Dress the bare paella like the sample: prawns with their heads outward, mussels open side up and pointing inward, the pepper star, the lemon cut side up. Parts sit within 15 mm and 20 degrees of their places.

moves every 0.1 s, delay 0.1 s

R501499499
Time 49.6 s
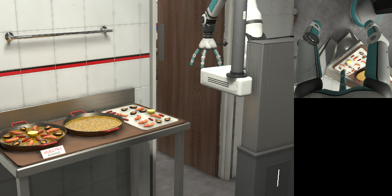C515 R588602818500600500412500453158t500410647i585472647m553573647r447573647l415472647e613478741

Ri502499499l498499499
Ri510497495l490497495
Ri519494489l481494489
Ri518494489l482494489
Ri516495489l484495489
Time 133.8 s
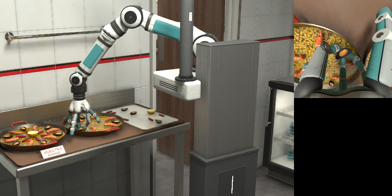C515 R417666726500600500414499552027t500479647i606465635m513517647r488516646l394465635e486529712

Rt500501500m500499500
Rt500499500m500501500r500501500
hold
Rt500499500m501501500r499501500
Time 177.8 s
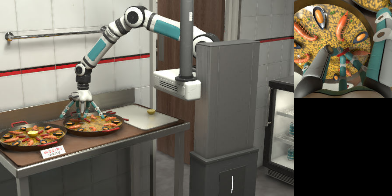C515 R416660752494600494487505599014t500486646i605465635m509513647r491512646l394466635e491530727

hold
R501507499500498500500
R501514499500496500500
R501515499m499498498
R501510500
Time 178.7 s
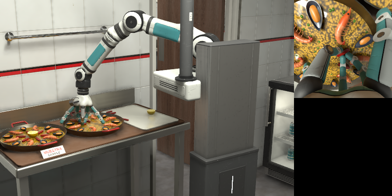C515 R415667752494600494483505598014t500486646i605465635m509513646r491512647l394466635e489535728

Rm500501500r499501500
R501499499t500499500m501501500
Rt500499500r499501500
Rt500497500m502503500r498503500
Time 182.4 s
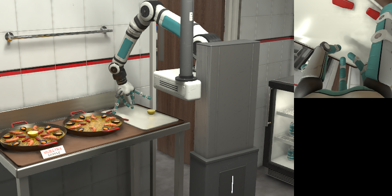C515 R478661807531593519475489596028t500478647i611464631m513517647r487518646l388464630e508525751

R502502500
R505500503
R508499506
R510499508
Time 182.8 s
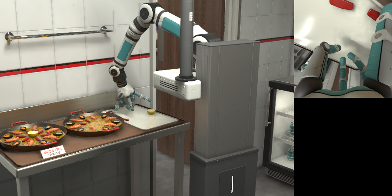C515 R479664808531593519475489596028t500478647i611464631m513517647r487518646l388464630e508527752

R510499508
R509499507
R509499507
R506499504
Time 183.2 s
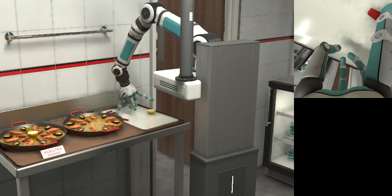C515 R482664811531593519475489596028t500478647i611464631m513517647r487518646l388464630e510527754

R503498501
R500493498
R500488496
R506486489
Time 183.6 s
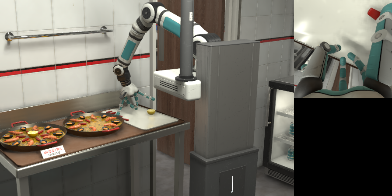C515 R483663813531593519475489596028t500478647i611464631m513517647r487518646l388464630e510526754

R514488481
R519493471
R520498466
R517503471
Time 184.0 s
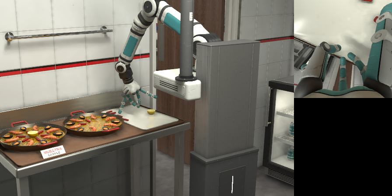C515 R488658805530593519475489596028t500478647i611464631m513517647r487518646l388464630e512518750

R512508481
R506511491
R502511497
R501507500
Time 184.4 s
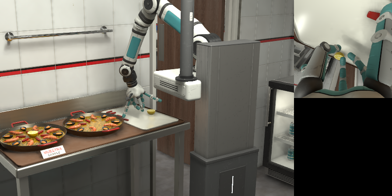C515 R493662795531593519475489596028t500478647i611464631m513517647r487518646l388464630e512516748

hold
R504499504
R507499507
R509499509
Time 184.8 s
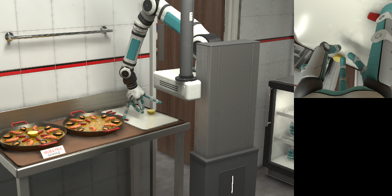C515 R493664796531593519475489596028t500478647i611464631m513517647r487518646l388464630e512517749

R508499509
R508499509
R508499508
R505499505
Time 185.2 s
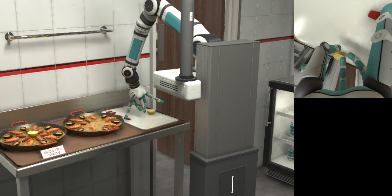C515 R496664800531593519476489596028t500478647i611464631m513517647r487518646l388464630e514517751

R502498501
R500493499
R499488497
R498488497
